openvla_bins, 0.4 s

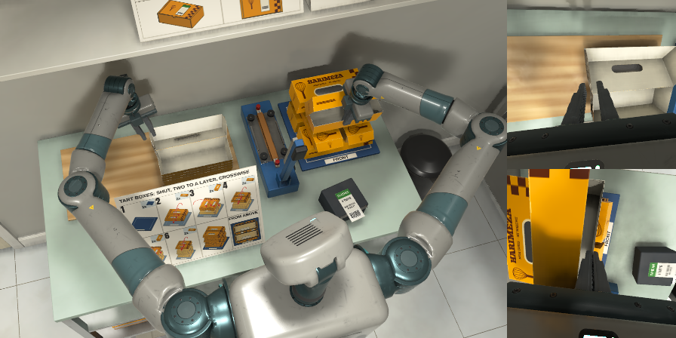R 304 -158 1648, -7 35 94, 26 91 -32, 1. L -345 -116 1652, 13 42 90, 92 -39 6, 22. Base. Camera 1578, 3 -48 -88

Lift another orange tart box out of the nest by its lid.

126 134 147 127 127 129 0 130 134 143 124 128 128 44 128 128 128
